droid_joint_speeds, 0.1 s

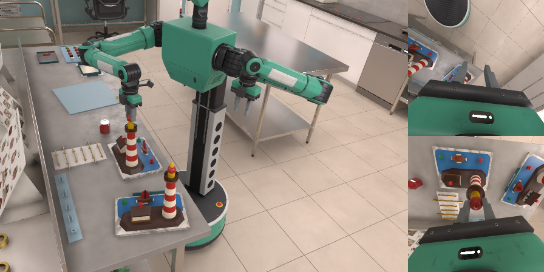R joints 84 12 -80 95 -96 98 -89, 543 45 293, 1 0 -100, 17 99 0, 30. L joints 106 100 -78 135 -71 111 -142, 306 451 410, 0 -2 -100, 1 100 -2, 40. Torso joints 809. Base. Camera 1384 1017 1085, -68 -47 -56, -62 78 10

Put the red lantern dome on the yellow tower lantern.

[-0.04, 0.01, -0.03, 0.05, -0.04, -0.03, 0.04, 1.00, 0.00, 0.00, 0.00, 0.00, 0.00, 0.00, 0.00, 0.64, 0.000, 0.000, 0.000, 0.00]
